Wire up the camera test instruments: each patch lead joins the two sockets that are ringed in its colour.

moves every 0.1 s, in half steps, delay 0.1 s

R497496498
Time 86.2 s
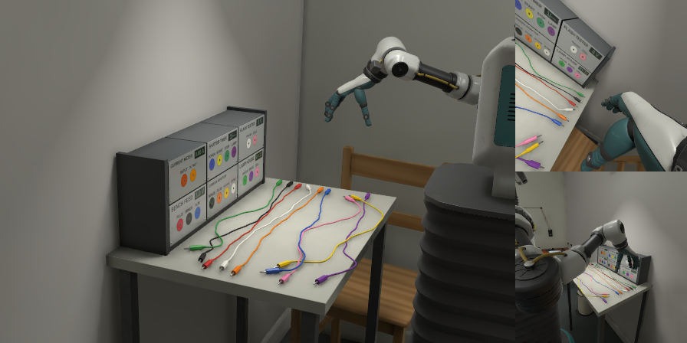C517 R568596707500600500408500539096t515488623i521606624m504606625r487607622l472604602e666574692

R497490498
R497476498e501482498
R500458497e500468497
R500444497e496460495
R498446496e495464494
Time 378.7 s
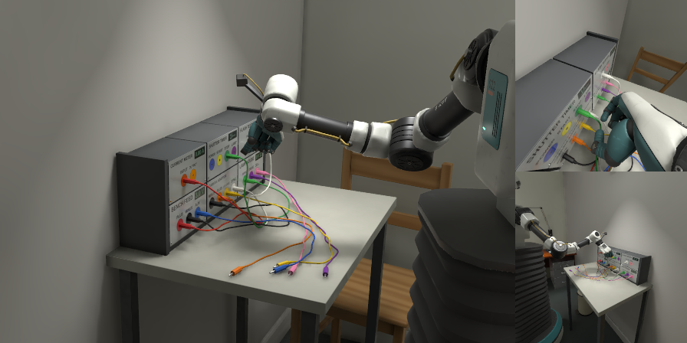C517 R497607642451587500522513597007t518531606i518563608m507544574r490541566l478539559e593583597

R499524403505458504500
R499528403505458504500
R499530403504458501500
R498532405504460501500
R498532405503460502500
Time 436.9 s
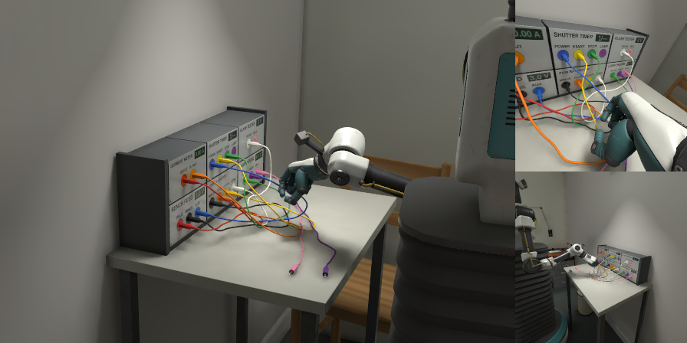C517 R520627620455589493470492595007t518531606i518563608m506543574r490541566l479539560e623608574

hold
hold
hold
hold
R500496487500496500500
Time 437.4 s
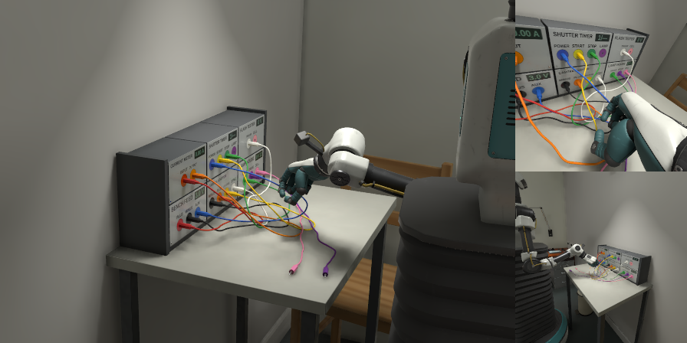C517 R520627621455589493470492595007t518531606i518563608m506543574r490541566l479539560e623607575

R502496478500490500500
R503498460498480499500
R506500444498472499500
R506500431497464500500
R507502422497462500500
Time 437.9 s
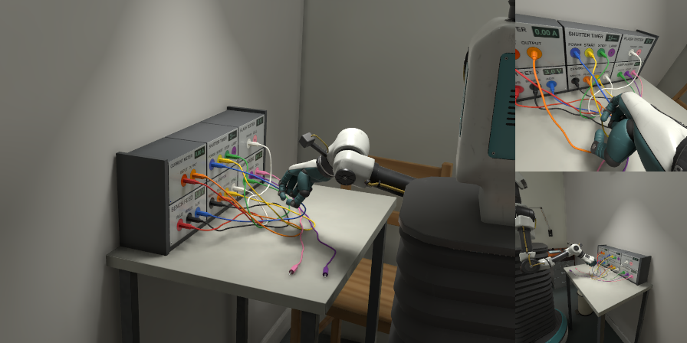C517 R521627612457589486456493590007t518531606i518563608m506543574r490541566l479539560e628608572

R507506419496460499500
R507508419496458499500
R507510419496458499500
R507512419497458500500
R507518419496460499500
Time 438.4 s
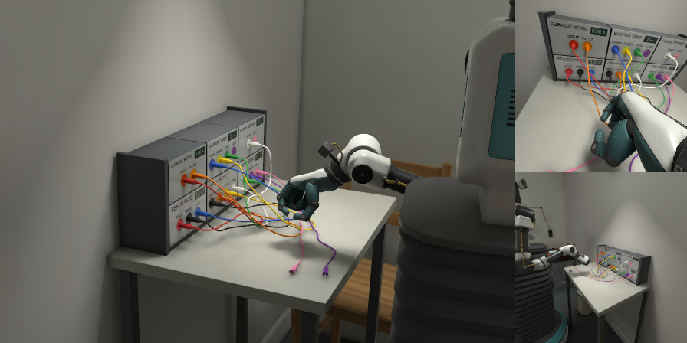C517 R523629592465589470428496569007t518531606i518563608m506543574r490541566l479539560e633608565

R506520421496460499500
R506522421496460499500
R505526425497460500500
R505530438498462499500
R504534452498468499500
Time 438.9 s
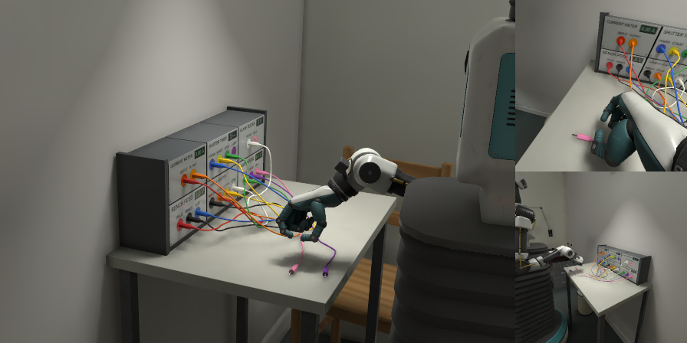C517 R526635573478588458409497541007t518531606i518563608m506543574r490541566l479539560e632610556

R501528473498476499500
R498522486497486500500
R498510496
R498504499500498500500
hold
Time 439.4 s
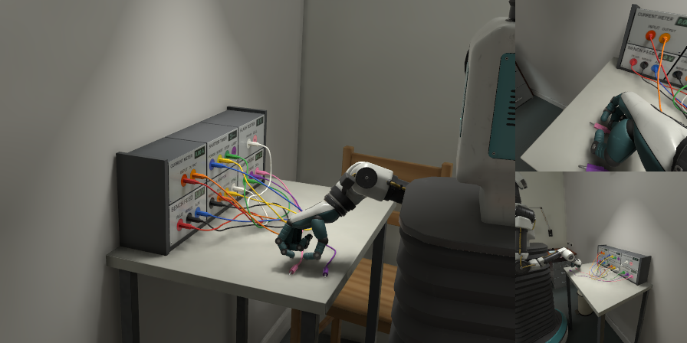C517 R527641568485587454404498527007t518531606i518563608m506543574r490541566l479539560e632610557

hold
R496504499500504500500
R492510501500508500500
R488520503498514499500
R486524505500514497500
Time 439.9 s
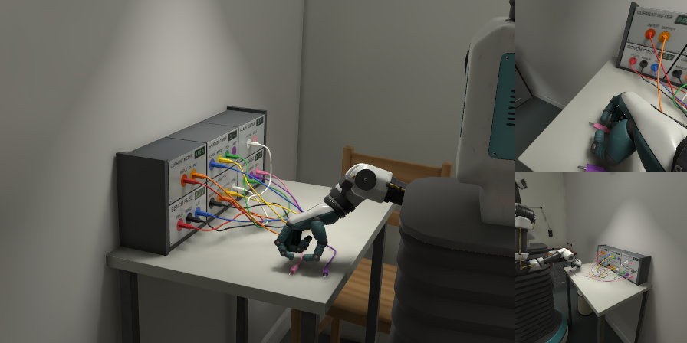C517 R526643568484587454405498530007t518531606i518563608m506543574r490541566l479539560e631610554

R489526504501510498500
R494522501
R497516500500502500500
R498510499500502500500
R498504499
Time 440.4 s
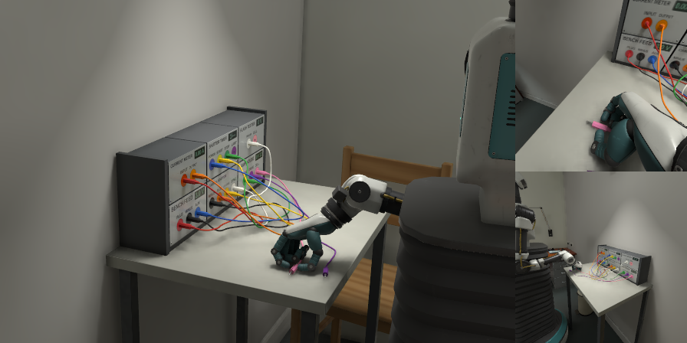C517 R524649569482587455407499536007t518531606i518563608m506543574r490541566l479539560e630611552

hold
hold
Rt499504501i500495500
hold
Ri500495500
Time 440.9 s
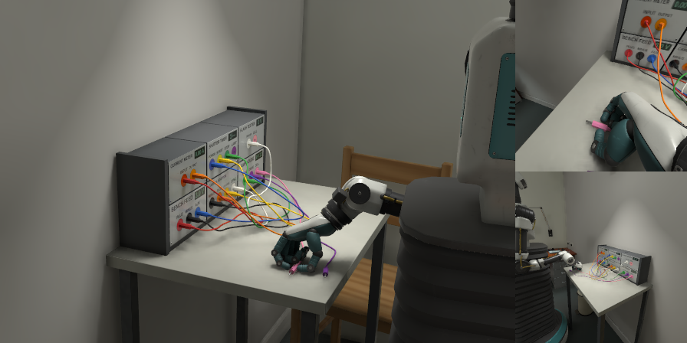C517 R524649569481587455407498537003t518534606i518560608m506543574r490541566l479539560e630611551

Rt500502500i501495500
Rt499499499i500499499
Rt500501498i501498498m500500499r500500499l500500498
Rt500504498i501496497m500500497r500500497l501500497
hold
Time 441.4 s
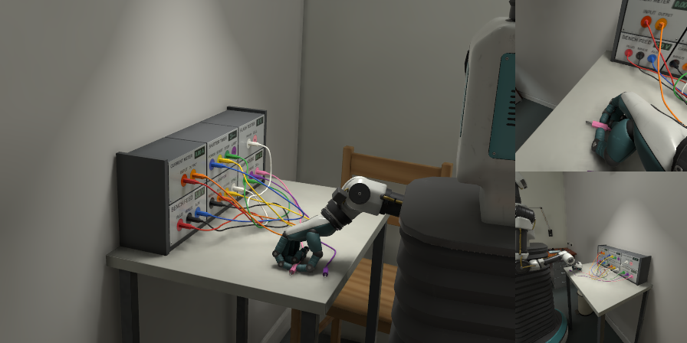C517 R524649569481587455407499537001t518535605i519557607m506543572r490541564l479539558e630611551

Ri500496499m500500497r500500497l501501497
Rt500504499i500495499m500500497r500500497
Rt500505498i501495498m500500497l500500498
Rt500506498i501494498m500500497r500500497l500500498
Rm500500497l500500498
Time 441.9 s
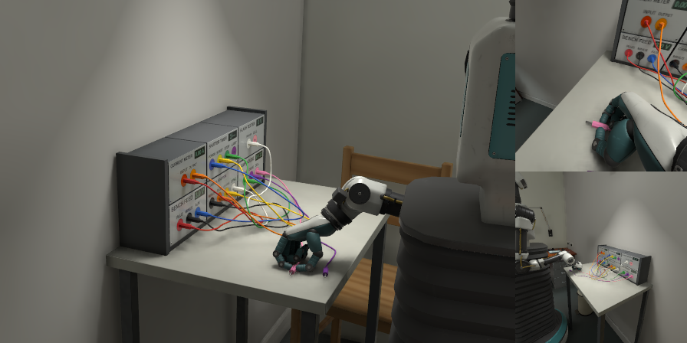C517 R524649569481587455407498537000t518535605i519556607m506543567r490541559l479540554e630611551

hold
R498498499t501510496i502491495m500501498r500501498l500501498
R498494499t501513494i502488493m500501498
R498484499500504500500t501513493m500501498
R498470499500508500500t501510495i500490495m500501498r499501499l500501499
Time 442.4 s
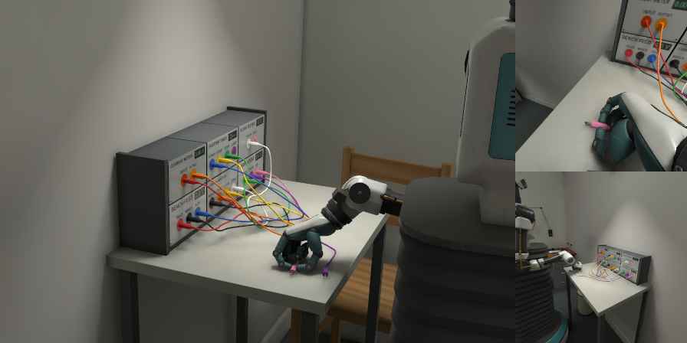C517 R524648569481587456407499537000t517535606i524556608m506545564r490541557l479541552e630611551

R499458507498516499500t502507497i496494497r499501499
R497450523497522498500l500501499
R497450546497528498500r500501499
R496452568497530498500
R495456585497530498500
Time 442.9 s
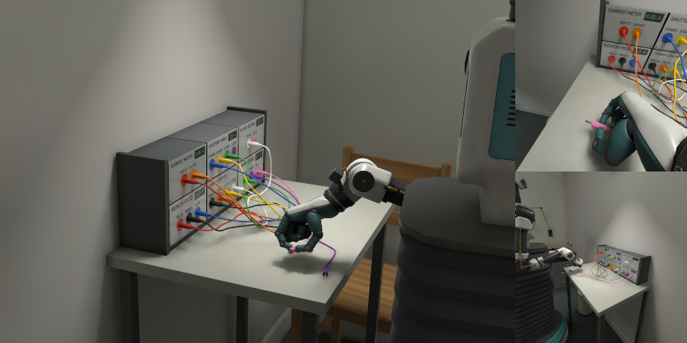C517 R524637577474587458416501554001t518535607i519556608m506545563r490543556l478542551e631610556

R492458595497530498500
R492462598498530496500
R493464601498532496500
R493464601498532499500
R493464601498532499500
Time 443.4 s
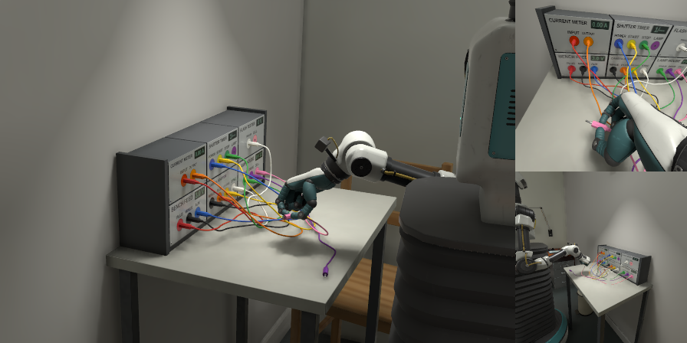C517 R522628603465586464433504574000t518535606i519556608m506545563r490543556l478542551e632602583

R494466599497532498500
R493464601498532496500
R493466601498532496500
R493468601497532498500
R493468601497532498500
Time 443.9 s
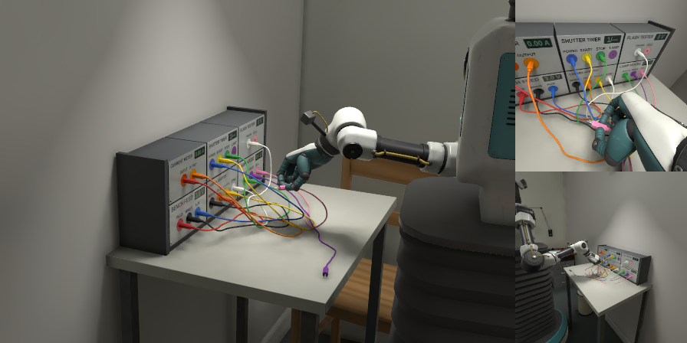C517 R520620628459586472456508589000t518535606i519556608m506545563r490543556l478542551e630589603

R493468601497532498500
R494468599500532497500
R496470600500532497500i501495497
R494470599498532496500t502508496i501494496
R493472601497532498500t502509495i502492495
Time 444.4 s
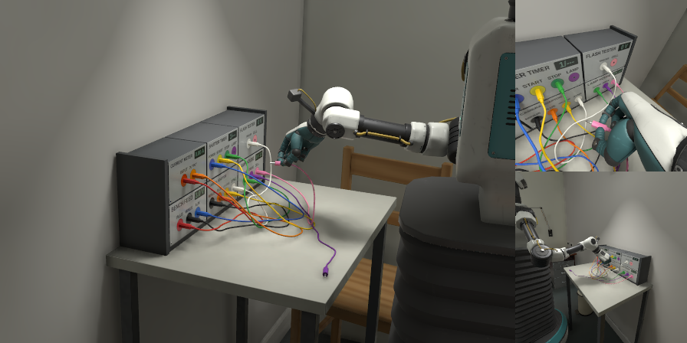C517 R518613655454587481482511598000t518535606i518556608m506545563r490543556l478542551e621583611

R493472601497532498500t502510495i502491495
R493474601498532496500t501511494i502490494
R494474599500534497500t501513493i502488493
R492478598500534497500t501514492i502487492
R491486587500534497500
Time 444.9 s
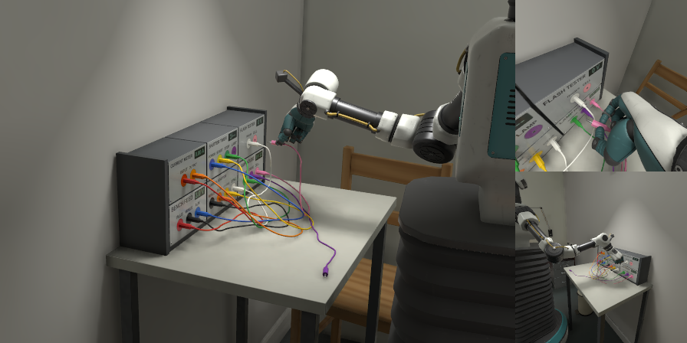C517 R517607681452587492510514598000t519536606i519556608m506545563r490543556l478542551e601582612

R486498570498532496500
R483510548498530496500
R482520527500528497500
R484522511500524497500
R489518501501518498500
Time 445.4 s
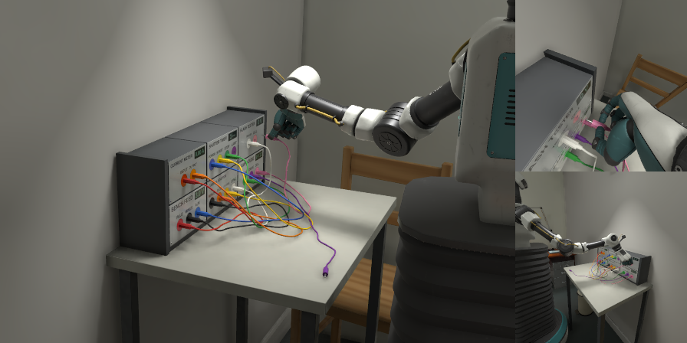C517 R513611693454589501534516593000t519536606i520556608m506545563r490543556l478542551e580577608

R493506499501510498500t501509495i500490494
Rt501506497i500493496
Ri501494497
hold
hold
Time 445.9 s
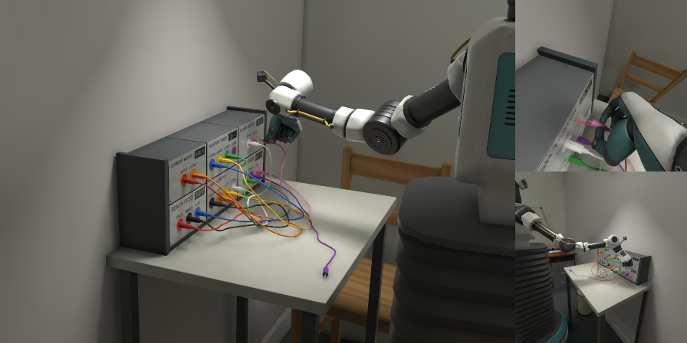C517 R512612694454589504538516591000t519536606i519556608m506545563r490543556l478542551e577577607

hold
hold
R505494494
hold
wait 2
R497496500
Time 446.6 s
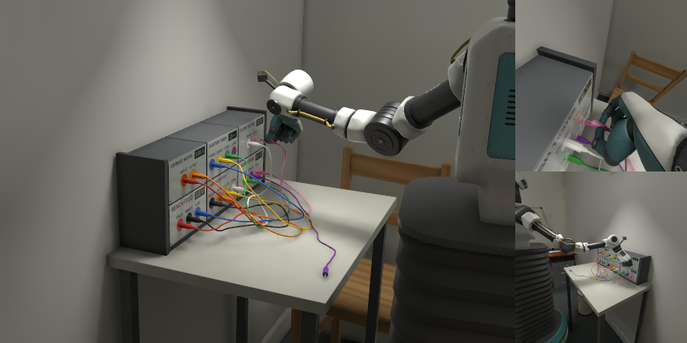C517 R512612693454589504538516591000t519536606i519556608m506545563r490543556l478542551e578577607

R492498501500498503500
R489498501
R488498503502498501500
R488494503
R492496501500498500500
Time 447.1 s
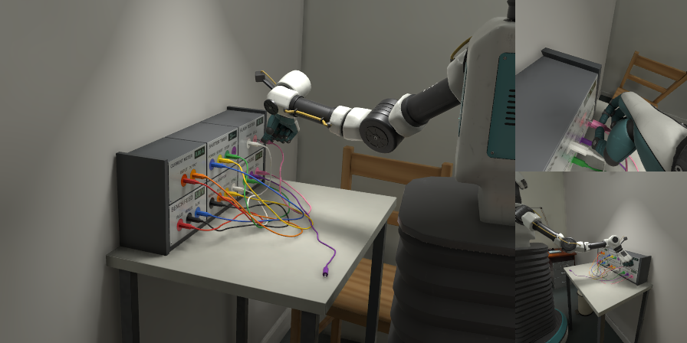C517 R509612695454589503537516592000t519536606i519556608m506545563r490543556l478542551e574575607

R494494501
R497494500
hold
R500492497
Rt501507497i501492496
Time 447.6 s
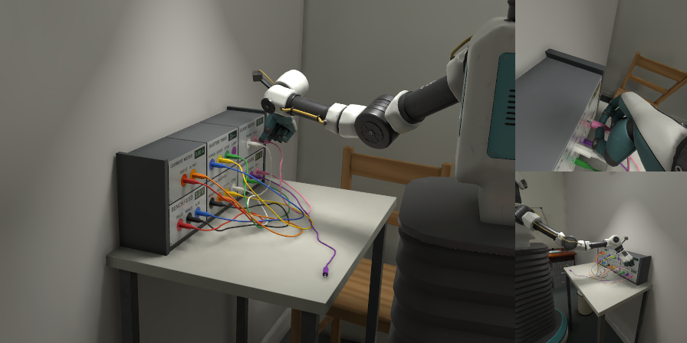C517 R508612695453588503536516592000t518535606i519556608m506545563r490543556l478542551e572573607

Rt502509496i502491495
Rt502510495i502490494
Rt502512494i503489493
Rt502513493i503487492
Ri501486490
